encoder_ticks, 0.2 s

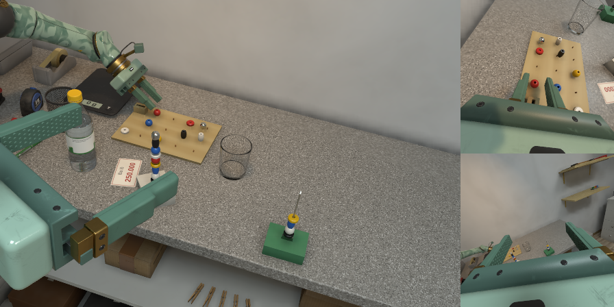R joints 64 66 -1 140 -118 77 15, 373 -215 1447, 80 60 -7, 60 -80 -3, 110. L joints 60 76 -87 57 -30 52 -109, 495 575 954, 66 -41 -63, -52 -85 0, 33. Torso joints 402. Base. Camera 375 -514 1699, 25 73 -64, 97 -23 11
2779,2800,2037,3642,701,2922,2224,110,2727,2911,1061,2692,1706,2641,810,33,402,0,0,2048

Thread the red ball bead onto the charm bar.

2779,2800,2037,3642,701,2922,2224,110,2728,2910,1061,2690,1705,2641,811,33,402,0,0,2048
